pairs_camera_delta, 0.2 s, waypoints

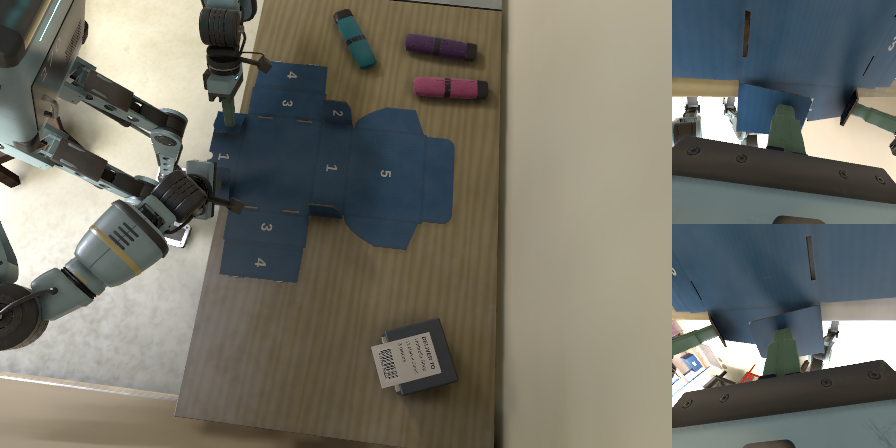R -263 -86 1025, 5 -18 98, -10 98 19, 0. L -242 -237 1075, -6 74 67, -10 67 -74, 0. Base. Camera 986, 0 -31 -95

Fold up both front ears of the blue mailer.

R: position x=+1 y=-2 z=+23 rotation rx=+0.5 ry=+0.4 rz=-0.1 | L: position x=-2 y=+15 z=+16 rotation rx=-0.1 ry=+0.1 rz=+0.0 | base forward=+0 left=+0 turn_left=+0.0
